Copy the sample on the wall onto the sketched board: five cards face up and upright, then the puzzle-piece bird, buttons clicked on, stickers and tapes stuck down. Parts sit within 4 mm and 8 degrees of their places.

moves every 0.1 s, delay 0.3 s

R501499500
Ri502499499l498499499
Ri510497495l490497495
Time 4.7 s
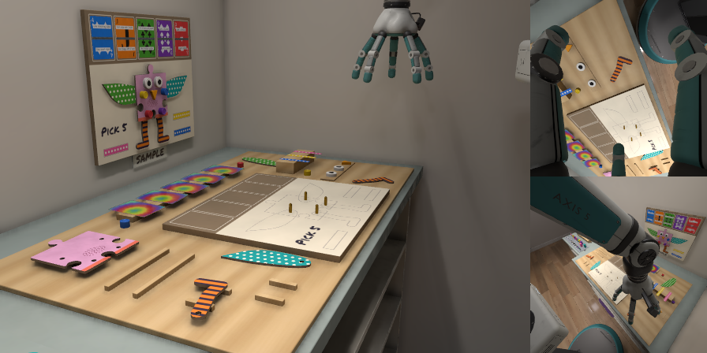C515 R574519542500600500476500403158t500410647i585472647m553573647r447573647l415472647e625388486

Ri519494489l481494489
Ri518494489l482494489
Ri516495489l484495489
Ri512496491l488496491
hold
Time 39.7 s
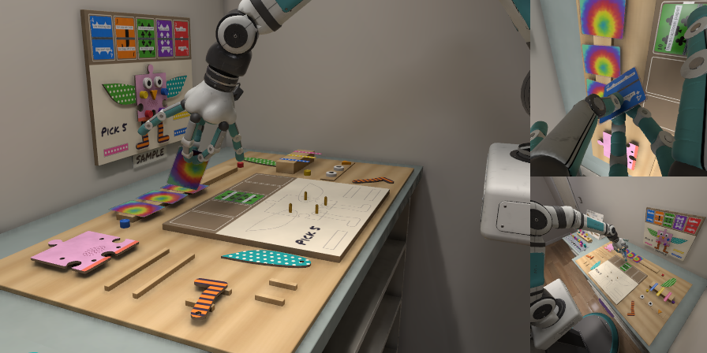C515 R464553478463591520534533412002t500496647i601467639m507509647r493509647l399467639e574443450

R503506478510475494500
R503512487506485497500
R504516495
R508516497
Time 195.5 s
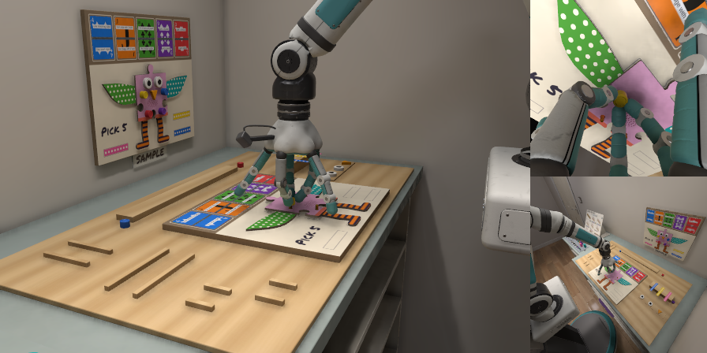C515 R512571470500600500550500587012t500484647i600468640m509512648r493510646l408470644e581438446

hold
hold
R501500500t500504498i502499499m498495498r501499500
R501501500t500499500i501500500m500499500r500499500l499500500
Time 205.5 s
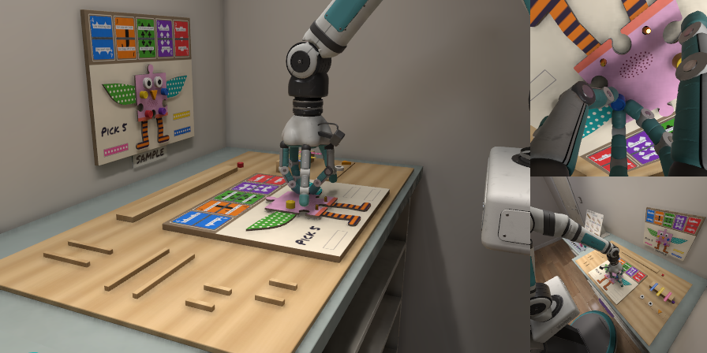C515 R520571489500600500409500542014t500485646i597468642m508512646r491513646l410470645e584438452

hold
Rt500499500m501501500r500501500
R501498500t500499500r499501500
R501491500t500497500m502502500r498502500
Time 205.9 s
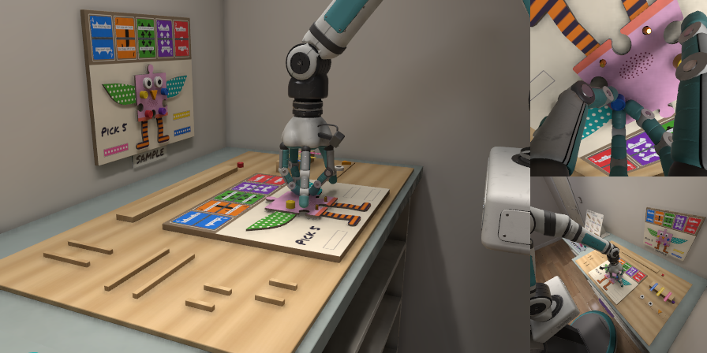C515 R520572489500600500409500542016t500484646i597468642m509513646r490514647l410470645e583439453

R501484501t500494500i505498496m504504500r496504500l492498496
R501488501i509497493r497503500l485495491
R501496500i512496491l484495490
R501499500i511497492m501502500l486496490
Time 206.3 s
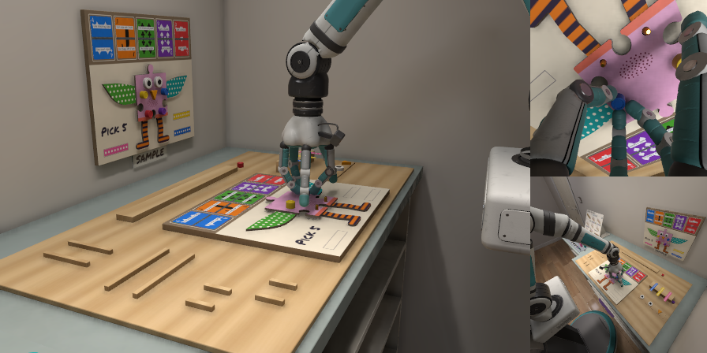C515 R520570489500600500409500542020t500482646i597468642m510514646r489516647l410470645e585438451

Ri507498494l490497492
R501498501t500499500
R499496506i503499497
R495493513501500501500
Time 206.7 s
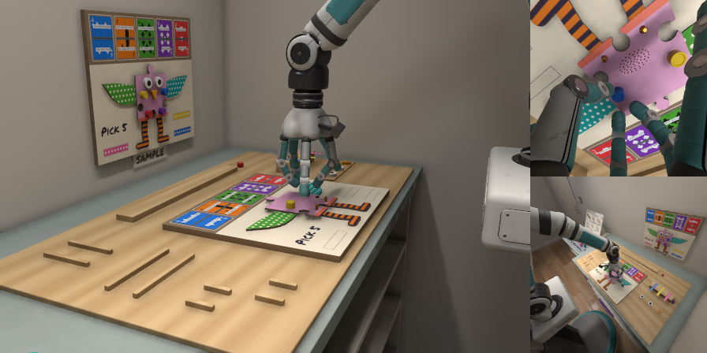C515 R520568489500600500409500542028t500478646i610464632m513518646r487518647l392465634e586437451

R488494528l499500499
R482498542i504499496
R478500550
R477500552501500501500
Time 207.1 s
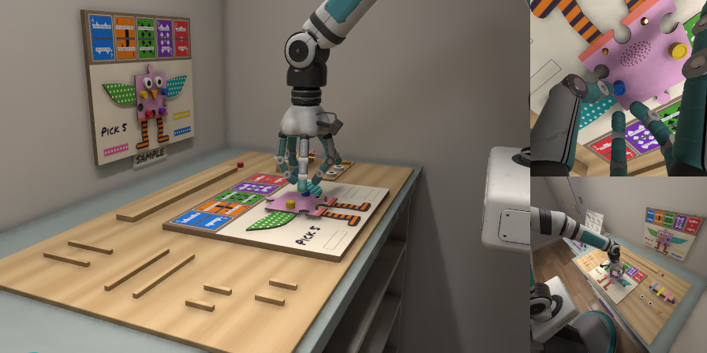C515 R518566493499600500409499542029t500477646i610464632m513518646r487518647l388464630e584439454

R477499552
R478499552502500501500
R477499552
R477499552
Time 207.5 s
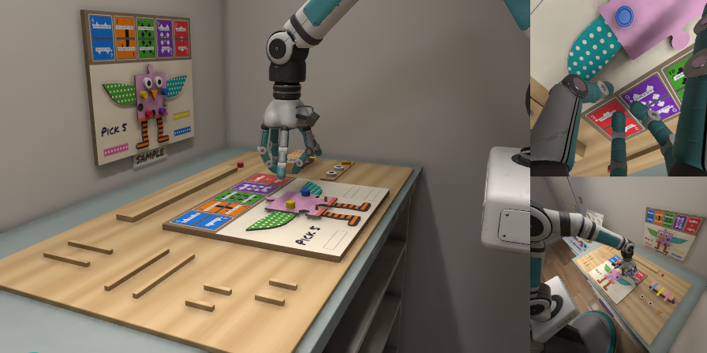C515 R508566515499600500409499542029t500477646i611464631m513518646r487518647l388464629e574447466

R477499552501501501500
R477499552
R478499548502500502500
R480499543
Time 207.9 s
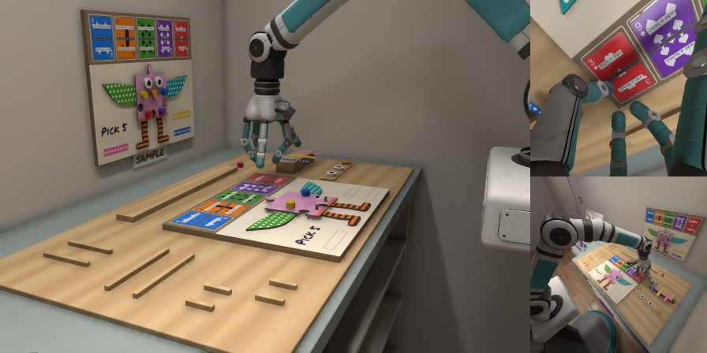C515 R497566539499600501409498542029t500477646i611464631m513518646r487518647l388464629e566461479

R483499538
R486501532
R487503527
R491507518501500501500
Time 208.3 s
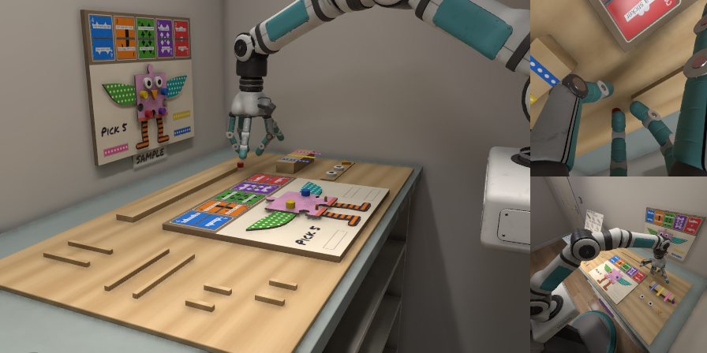C515 R488566559498600502409497542029t500477646i611464631m513518646r487518647l388464629e559480490

R497513509
R500509503
R500502500501500501500
hold
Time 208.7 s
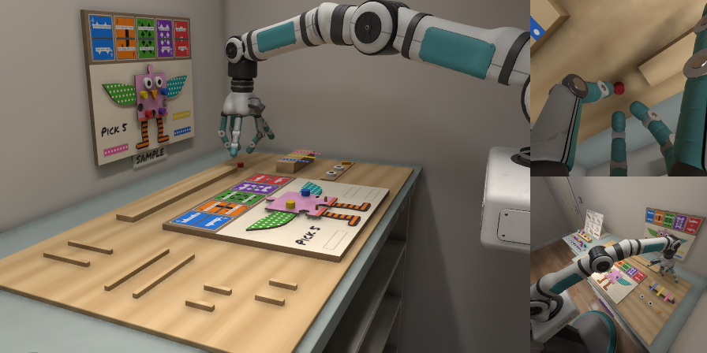C515 R483569570497600503409496542029t500477646i611464631m513518646r487518647l388464629e556496495

hold
hold
hold
hold
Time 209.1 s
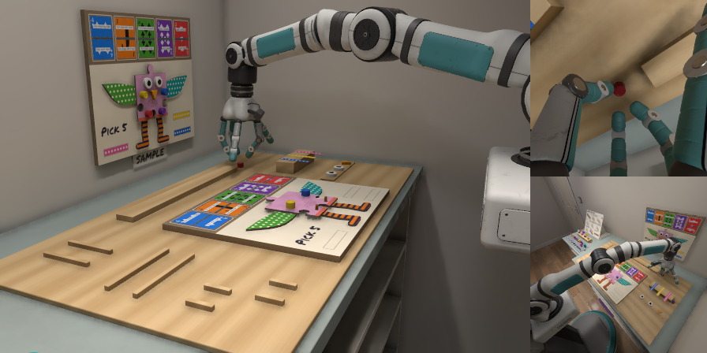C515 R482571570496600504409495542029t500477646i611464631m513518646r487518647l388464629e556496495

R501499498
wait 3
R501507499
R501515499500500499500
R501516499
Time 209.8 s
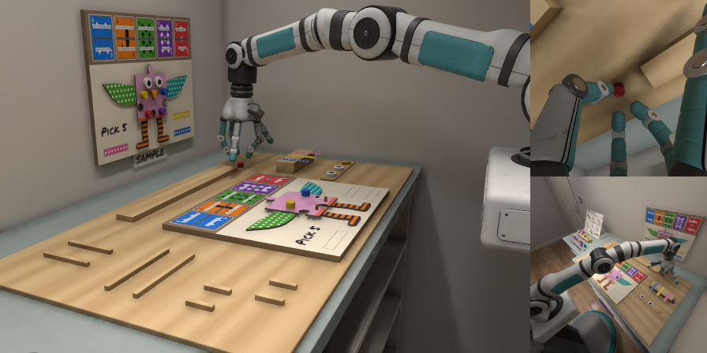C515 R482571570496600504409495542029t500477646i611464631m513518646r487518647l388464629e556496495

R501511499
R502504499
hold
hold
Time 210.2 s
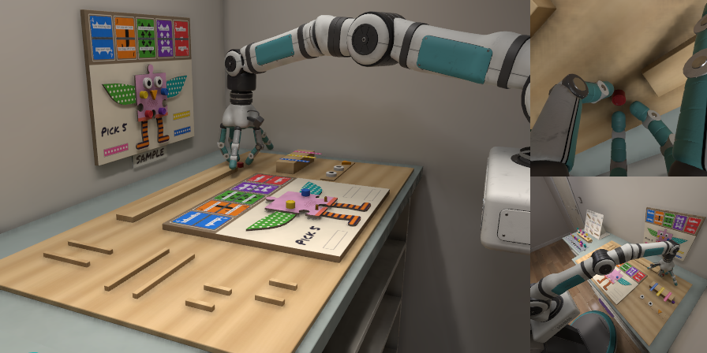C515 R482577570497600503409496542029t500477646i611464631m513518646r487518647l388464629e555499496

hold
Rt500503500i502499498m499498500r502497500
Rt500504500m498496500r503496500
Rt500505500r503496500
Rt500505500m497496500r503495500
Rt500505500m497496500r503495500
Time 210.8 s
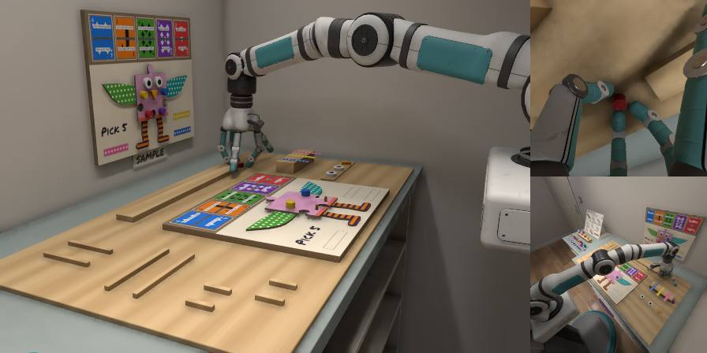C515 R483578570497600503409496542027t500478646i611464631m513518646r488517647l388464629e555499496

Rt500505500m497496500r503495500
Rt500503500m497496500r504495499
Rt500503498m498498498r503497497
Rt500506496i499500501m497496496r504495496l504501504
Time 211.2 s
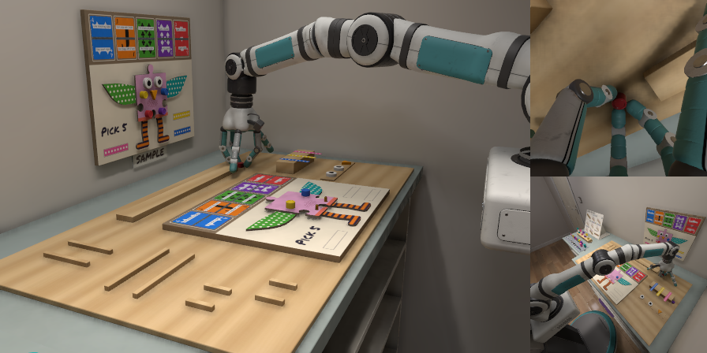C515 R483578570497600503409496542016t500484647i611464631m510513647r491512647l388464629e555499496

Rt500507496i495502504m497496496r504495496l506502505
Rt500506497i493502506m497497498r503496498l506502505
Rt500504498i494502505m498498499r502497498l506502505
Ri495502504l506502505
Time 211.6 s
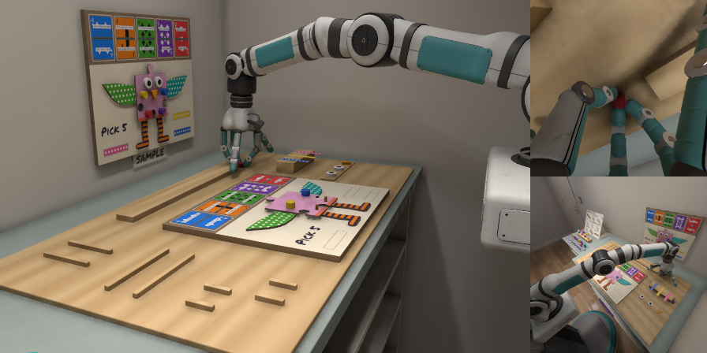C515 R483578570497600503409496542014t500485647i611464631m509512646r492511647l389464631e555499496

Ri498501501m498497498l506502504
Ri499500501
R501495499i498501501l503501502
R501487499i497501502l504501502
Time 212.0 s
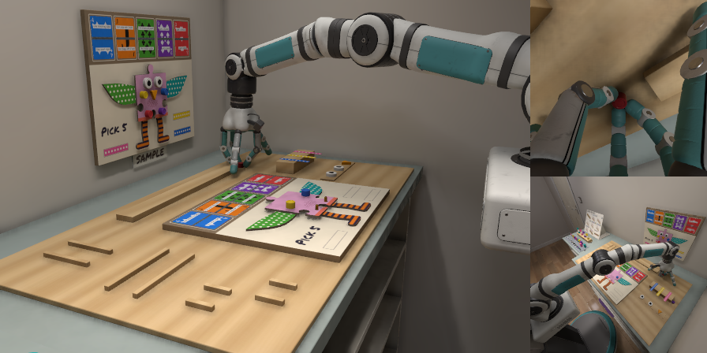C515 R483578570497600503409496542014t500485646i603467638m510513646r492511647l397467637e555499496

R501481499i498501501
R501479498i498501501
R503482495500499500500i497501501
R505485491
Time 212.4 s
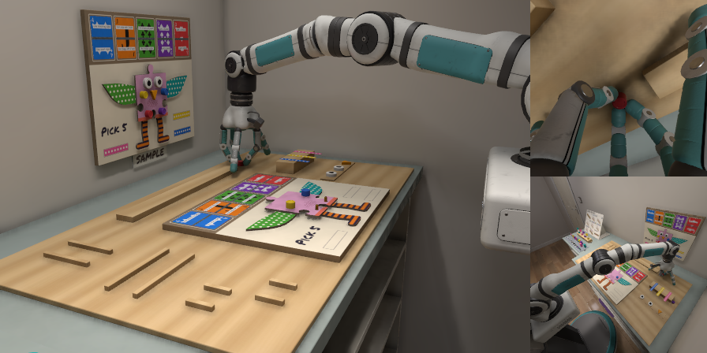C515 R483574570497600504409496542014t500485646i600467639m510513646r492511647l402468640e555497495

R507488484499498500500
R510492475499497500500
R514495468500496500500
R517497459500495500500i499500501
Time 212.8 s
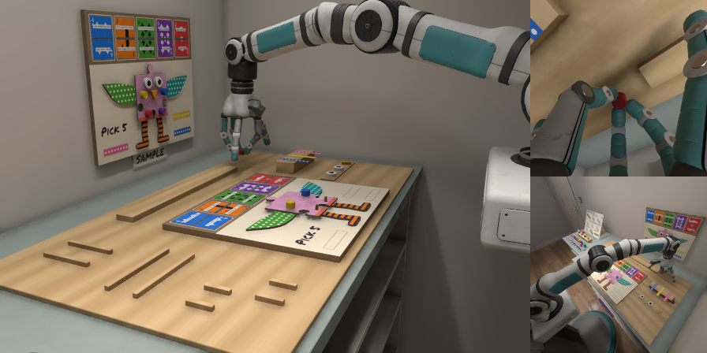C515 R484567567497600503409496541014t500485646i597469640m510513646r492511647l404469641e557487493

R520498452500494499500t500505497i498500502m497496498r503496498l501500501
R522499449499494499500t500506497i497501502l502501502
R522500448499494499500i495502503r503495497l504501503
R522500449499494499500i495502502l505502503
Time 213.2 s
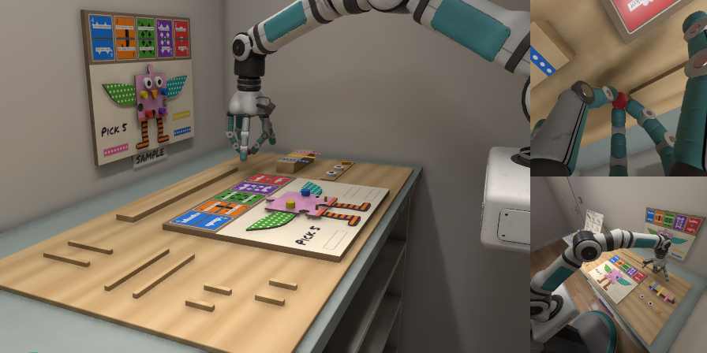C515 R490566552497600503406496535014t500485646i597469641m510513646r492511647l404469641e563466482

R521499449499494499500i496501502m496495497l503501501
R522499449499494499500i497501502r503496497
R522499449499493499500l502501501
R521499450499493499500
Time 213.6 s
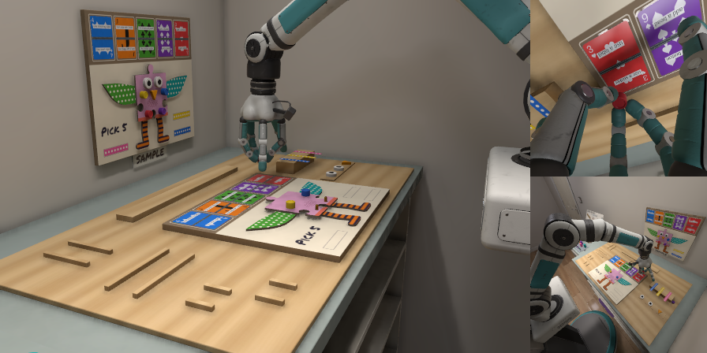C515 R499566529498600503403497526014t500485646i592470644m510513646r492511647l408470644e571451470

R521499450499494499500
R522499450499494499500
R522499450499494499500
R521499450499494499500
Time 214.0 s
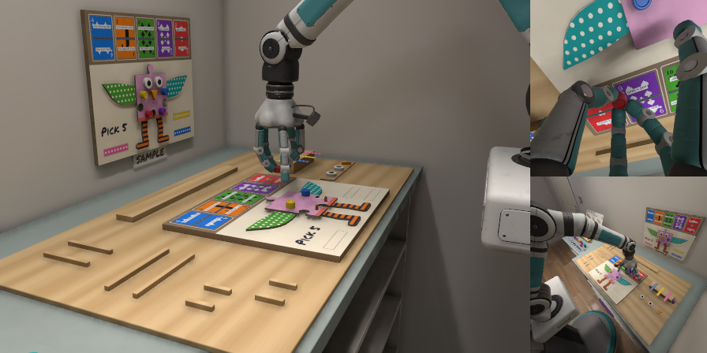C515 R508566506498600502401498516014t500485646i590471645m510512646r492511646l410471645e579442458

R521500450499494499500
R520500455499494499500
R517500461498495499500
R511504475498497500500
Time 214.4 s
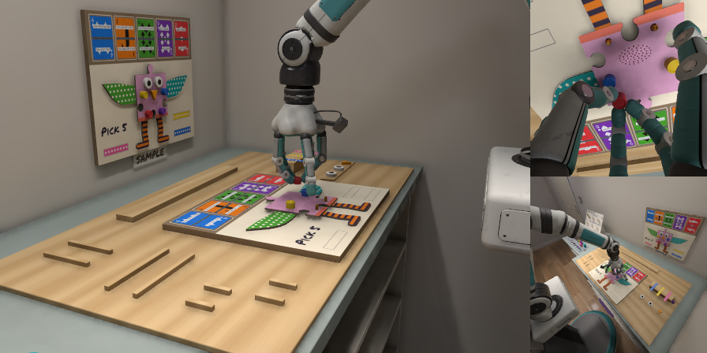C515 R517566483499600502400499506014t500485646i590471645m510512646r492511646l410471645e588436447

R506509489499498500500
R503508496
hold
hold
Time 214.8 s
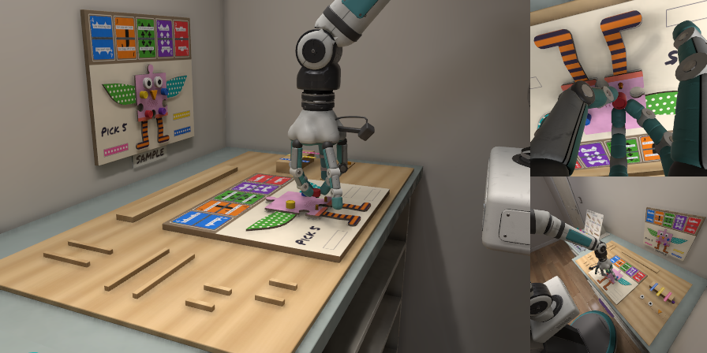C515 R523567469500600500400500500014t500485646i590471645m510512646r492511646l410471645e592434443

hold
R501499501
Rt500507496m497495497r502496498l501500500
R501500502
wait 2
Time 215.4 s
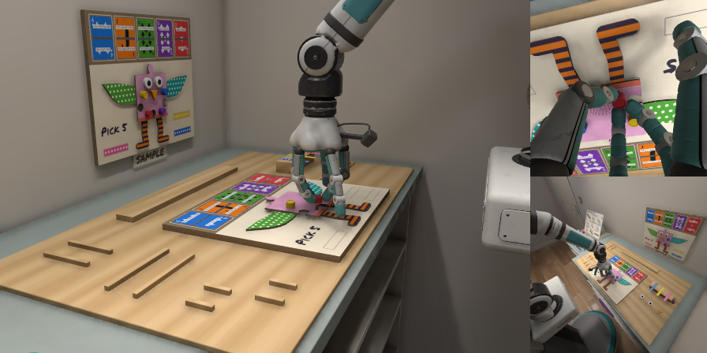C515 R523569468500600500400500499014t500485646i590471645m510512646r492511646l410471645e591434443

hold
R501501502
R502504503
R502505502
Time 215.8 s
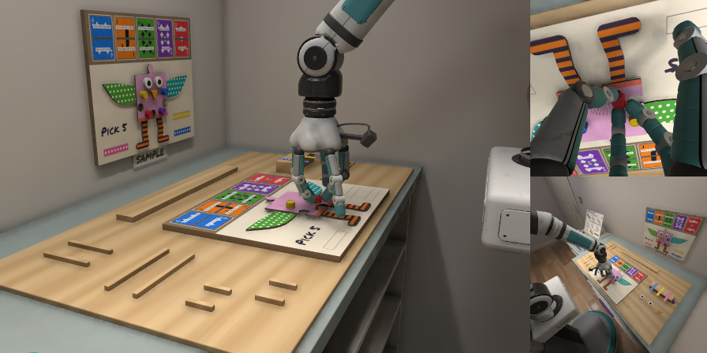C515 R523569469500600500400500500014t500485646i590471645m510512646r492511647l411471645e591434443

R501505501
R501503500
hold
hold
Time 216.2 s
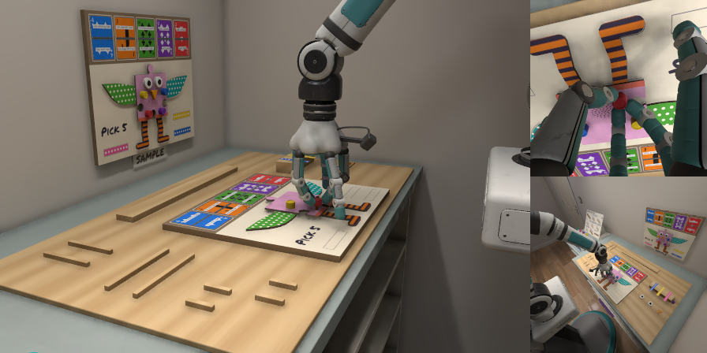C515 R524571469500600500400500500014t500485646i590471645m510512646r492511647l411471645e589435444

R502500501t500504498m497496498r502497499
R501501501t500501499m499499499r501499499
R501501501t500499500m501500500r500500499
Rr499500500
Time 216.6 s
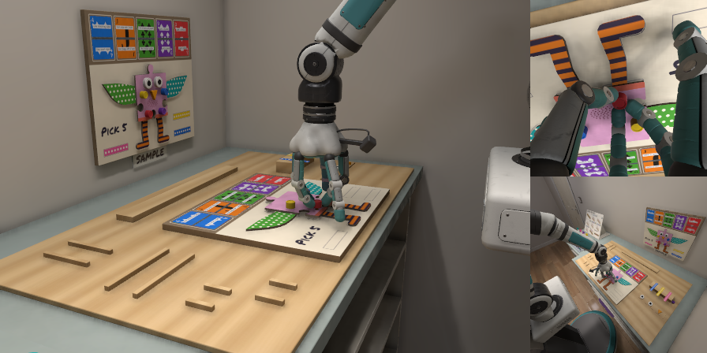C515 R524572469500600500400500499014t500485646i590471645m510513646r491511647l411471645e589435444

Rt500499500m500501500r499501500
R502498500m500501500
R502491500t500497500m501503500r498503500
R501485500t500495500i508497496m503505499r496506500l492497496
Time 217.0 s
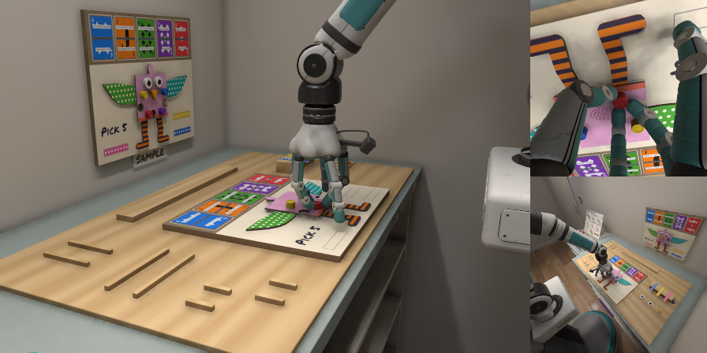C515 R523572469500600500400500499017t500484646i590471645m511514647r491512647l411471645e588435444

R501488501t500495500i513496492l487496492
Ri513496492m501502500l487496492
Ri511496492l487496491
Ri511496491l491497493
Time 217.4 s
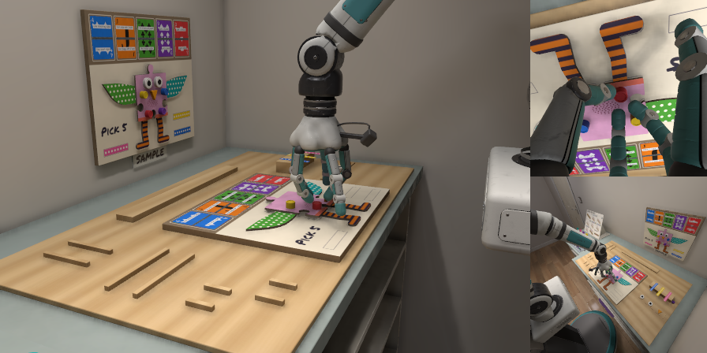C515 R524568469500600500400500499026t500479646i596469642m513518646r488516646l405469642e592434443

R501499501t500501500i509497492r501499500l490497492
R501495505500502501500i506498495m499499499r501499499
R502492513500505501500t500504498i499501501m498497498r503497498l500500501
R504494528500510500500t500499500i501500499m499500500r500499500l498499499
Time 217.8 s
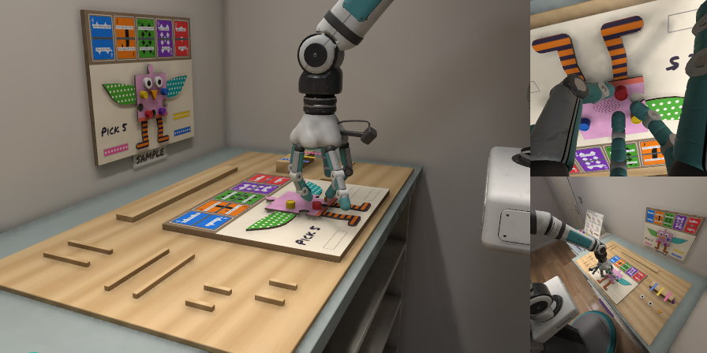C515 R524568469500600500400500499028t500478646i610464632m513518646r487518647l392465633e592434443

R505498543500514500500t500502499i498501501m499498499r501498499l502500502
R506500551500517500500i495501504l504501503
R506500554500519500500i494502505m499498499r502498499l505502504
R507500555501519500500m499499500r501499500l506502505
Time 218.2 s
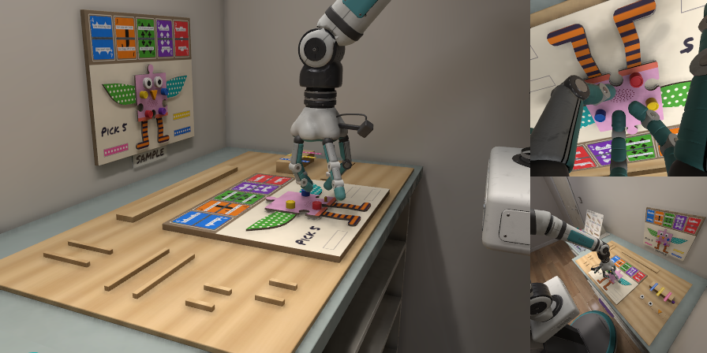C515 R525566481500600500401500514025t500480645i611464631m512517646r488516646l389464630e592435447

R507499555501519500500t500501500i494502505l506502505
R506499554501519500500i494502504l506502505
R506499554500518500500t500497502i508497493m501502502r498503502l492497493
R506499555500518500500t500497502l491497493
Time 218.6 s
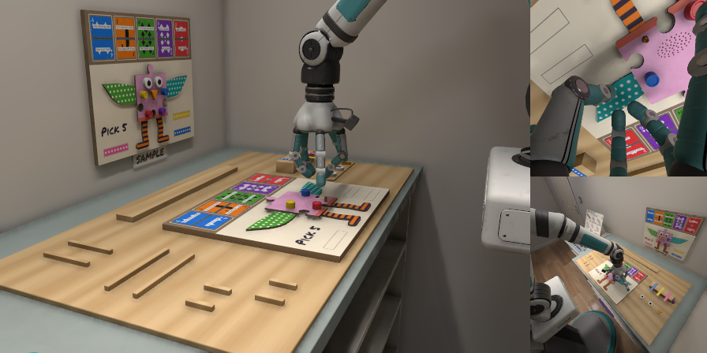C515 R527566505500600500409500542021t500482645i605466636m511515645r489515645l395466636e588438456

R506500555501519500500
R506500554501519500500l496499496
R506499554501519500500
R506499554501519500500l497499497
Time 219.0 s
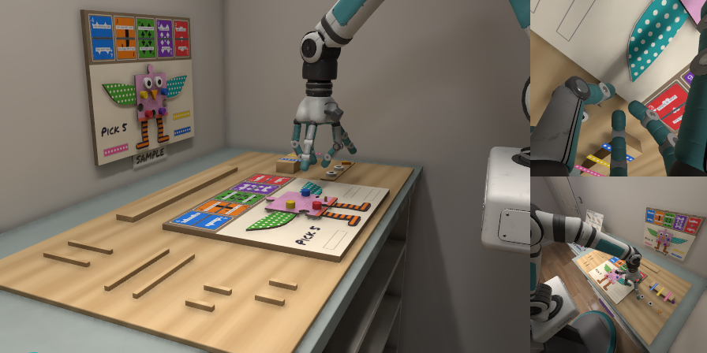C515 R529566530500600499425500566026t500479647i611464630m512517647r488517647l389464631e585444469

R506499554501518500500l496499496
R506499554501518500500
R506499554501519500500
R506500554500517500500
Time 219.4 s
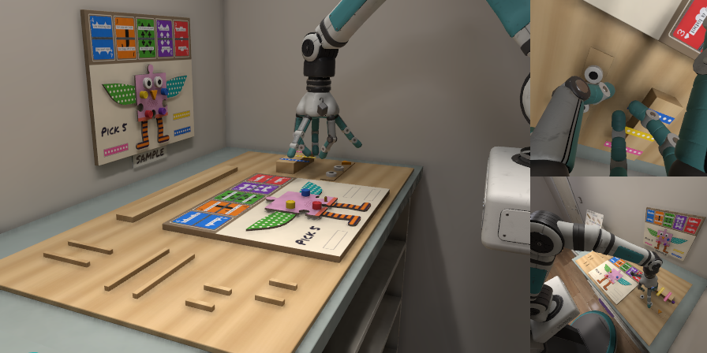C515 R532566554500600500447500585026t500479647i612463629m512517647r488517647l389464631e582452482

R506500553500514500500
R505499548501509500500
R504499541
R503504526501501501500
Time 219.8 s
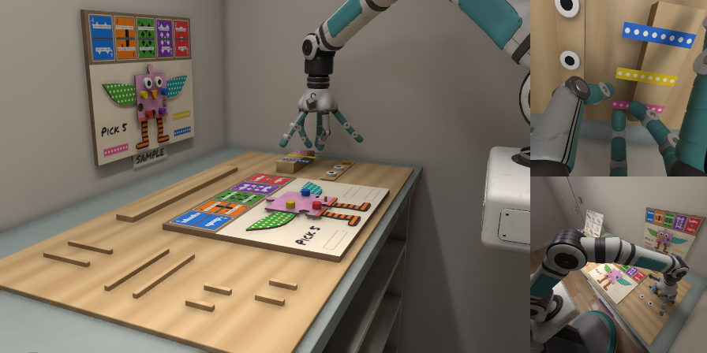C515 R534566579500600499471501596026t500479647i612463629m512517647r488517647l389464631e581466496

R502508512
R500505504
hold
hold
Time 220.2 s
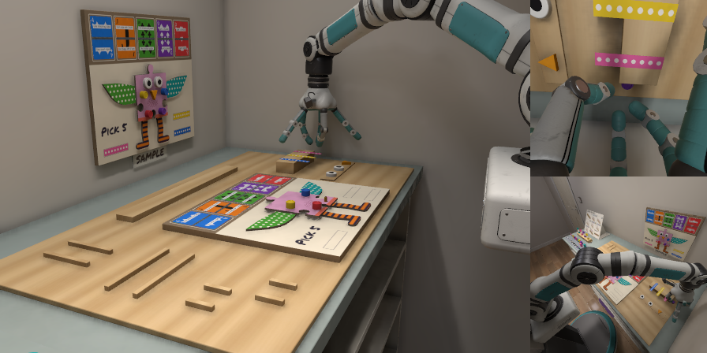C515 R536569591499600499474501597026t500479647i612463629m512517647r488517647l389464631e580478504

hold
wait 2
R500498497
hold
hold
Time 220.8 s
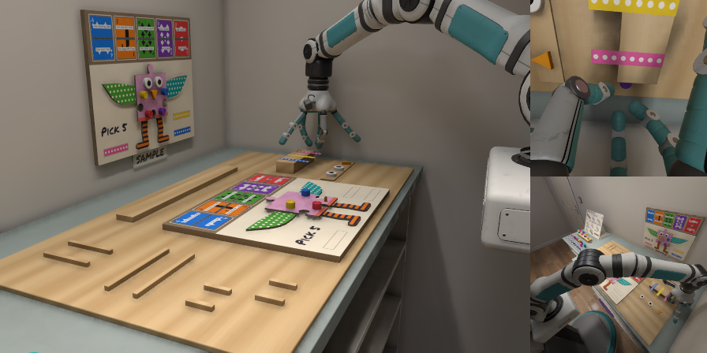C515 R535569592499600500474500597026t500479647i612463629m512517647r488517647l389464631e580478504

R501499498
hold
R499498499
R491495502501503504500
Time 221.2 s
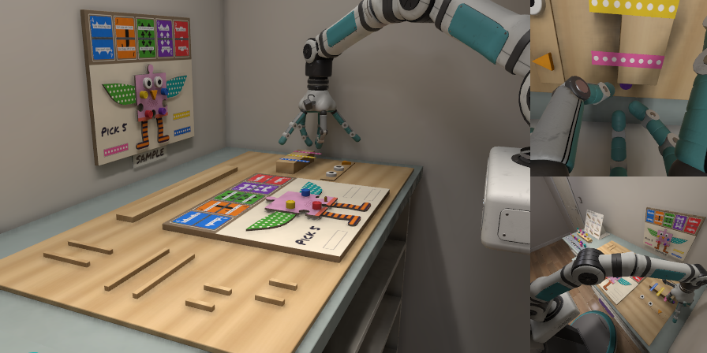C515 R535569591499600500474500597026t500479647i612463629m512517647r488517647l389464631e580478504

R481491505502506509500
R472487508503508514500
R465485510503509517500
R463484510503510519500
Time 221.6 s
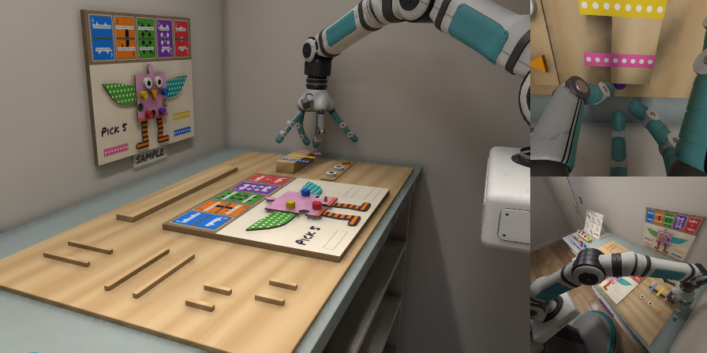C515 R531567593493600501478497598026t500479647i612463629m512517647r488517647l389464631e580478504

R463484510503510519500
R465486510503510517500
R467491509502508515500
R475504507502505510500
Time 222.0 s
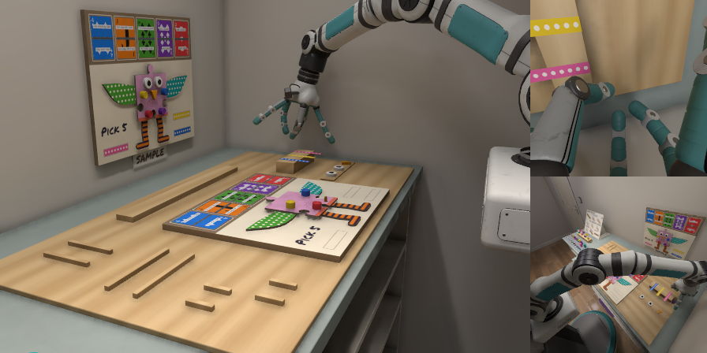C515 R514561598468594508495489599026t500479647i612463629m512517647r488517647l389464631e580478504

R485515505
R494519502
R499518500
R502513497
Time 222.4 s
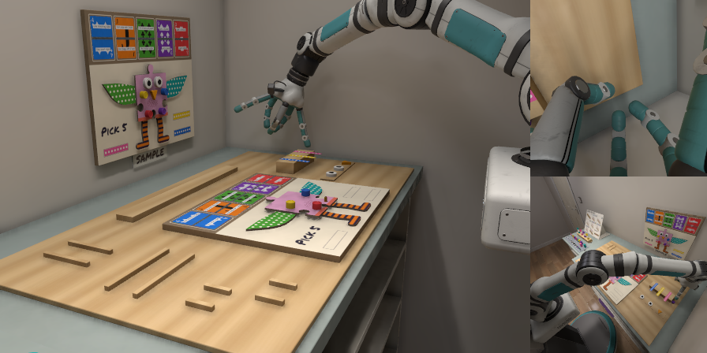C515 R502562602455588514505487599026t500479647i612463629m512517647r488517647l389464631e577483505

R504506494
R506501493
R509500493
R511499493l498499498
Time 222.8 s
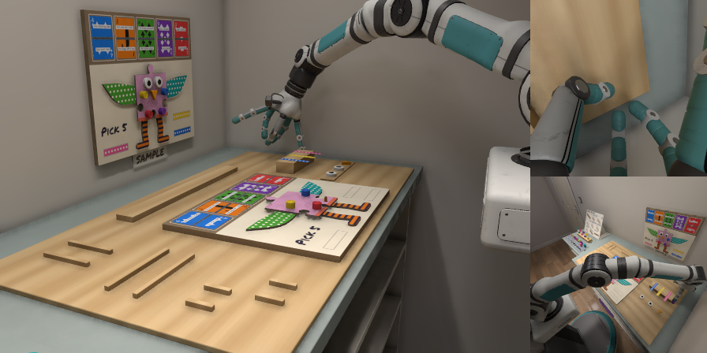C515 R502568601455588514505487599026t500479647i612463629m512517647r488517647l389464631e577484506

R512499493
R511499494
R511499494l498498497
R511499494
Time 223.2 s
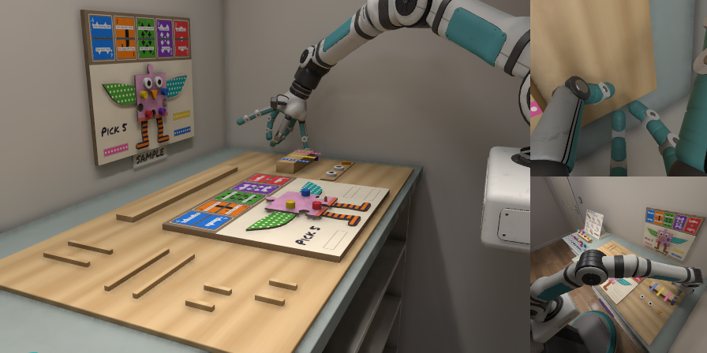C515 R507568599455588514505487599026t500479647i612463629m512517647r488517647l389465631e579479504

R512499494l497498497
R512499494l496497496
R512499495l496497495
R512499495l496498495
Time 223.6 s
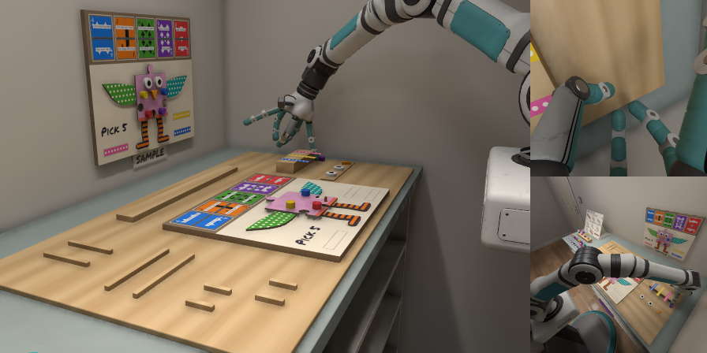C515 R512568596455588514505487599026t500479647i612463629m512517647r488517647l390465632e582475503

R510497496
R505492497
R500485499l496499496
R499479499l497500497
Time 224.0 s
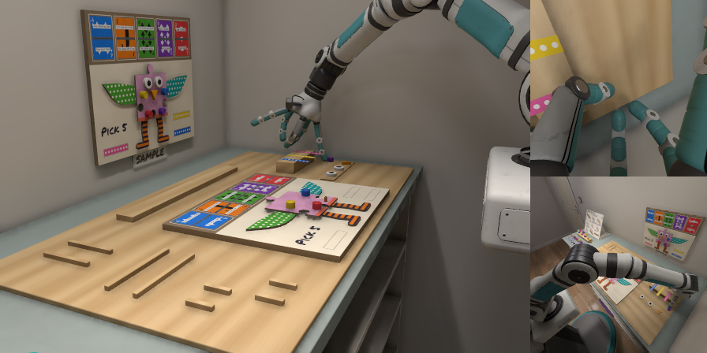C515 R516568595455588514505487599026t500479647i612463629m512517647r488517647l389463630e584471502

R500479498
R501486498l498500498
hold
hold
